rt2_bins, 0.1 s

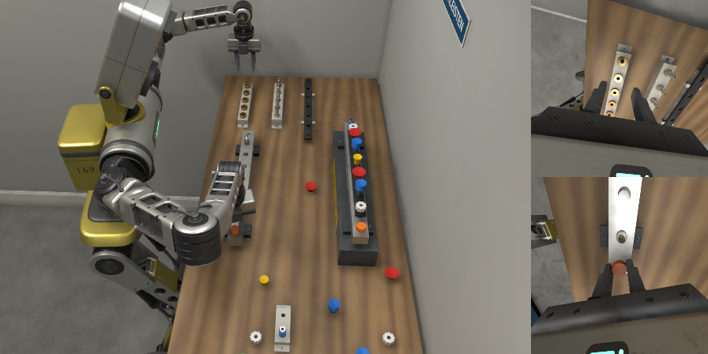R 300 -165 67, 0 0 -100, 98 17 0, 24. L 351 524 132, 0 0 -100, 99 -12 0, 44. Base. Camera 354 -1013 1113, 3 70 -71, 100 -5 -2

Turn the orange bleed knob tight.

0 128 128 128 128 127 127 255 128 128 128 128 128 128 153 128 128 128
